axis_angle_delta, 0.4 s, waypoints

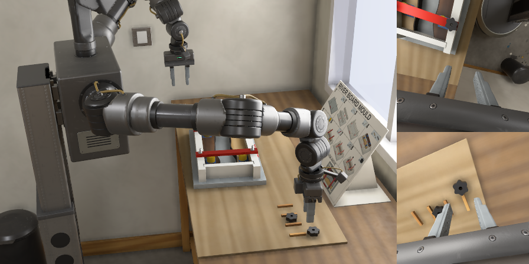R 601 -434 969, 0 0 -100, -28 -96 0, 42. L 400 288 1136, 0 0 -100, -99 14 0, 42. Base. Camera -15 -1609 1904, 22 86 -45, 96 -26 -4

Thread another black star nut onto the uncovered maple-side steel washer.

right position: 1.7 -0.4 -6.0; rotation: -0.03 0.11 -0.99 0.5
left position: 0.0 0.0 0.0
base: 0.0 0.0 0.0
